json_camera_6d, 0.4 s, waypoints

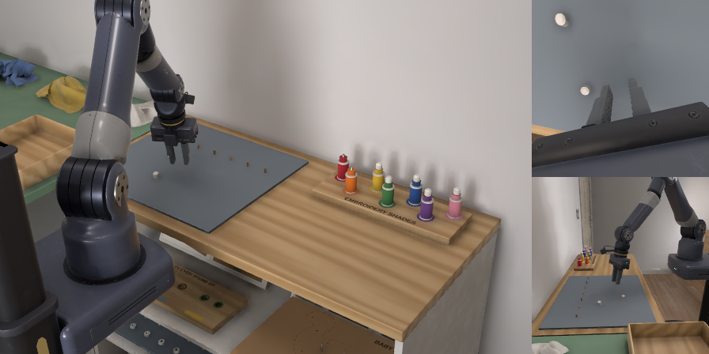R -226 -48 1946, 6 75 66, 99 5 -15, 26. Base. Camera 1009, -3 -86 -51
{"arm": {"position": [-0.226, -0.048, 1.946], "rotation": [0.142, -0.657, 0.741, 0.988, 0.049, -0.146], "gripper": 0.026}, "base": [0.000, 0.000, 0.000]}

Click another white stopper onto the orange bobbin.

{"arm": {"position": [-0.295, -0.030, 1.971], "rotation": [0.032, -0.654, 0.755, 0.999, -0.004, -0.046], "gripper": 0.026}, "base": [0.000, 0.000, 0.000]}
